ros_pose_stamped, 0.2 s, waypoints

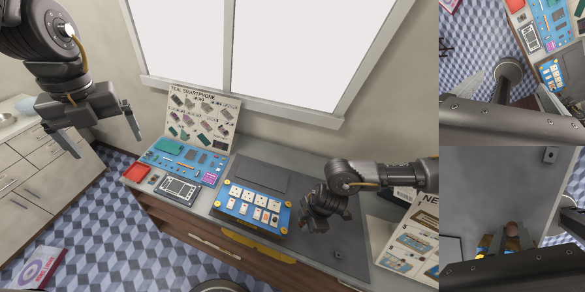R 388 -297 857, 0 0 -100, -100 -5 0, 25. L 380 258 1267, 0 0 -100, 48 -88 0, 110. Base. Camera 130 4 1536, 69 4 -72, 6 -100 0
right_pose: {position: {x: 0.3884, y: -0.2967, z: 0.8575}, orientation: {x: -0.725, y: 0.689, z: 0.000, w: 0.002}}
right_gripper: {position: 0.0248}
left_pose: {position: {x: 0.3802, y: 0.2581, z: 1.2668}, orientation: {x: -0.969, y: -0.247, z: 0.001, w: 0.000}}
left_gripper: {position: 0.1100}
base: {forward: 0.0000, left: 0.0000, turn_left: 0.000}

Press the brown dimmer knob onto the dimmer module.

right_pose: {position: {x: 0.4111, y: -0.2585, z: 0.8978}, orientation: {x: -0.725, y: 0.689, z: 0.000, w: 0.000}}
right_gripper: {position: 0.0149}
left_pose: {position: {x: 0.3801, y: 0.2590, z: 1.2668}, orientation: {x: -0.969, y: -0.247, z: 0.001, w: 0.000}}
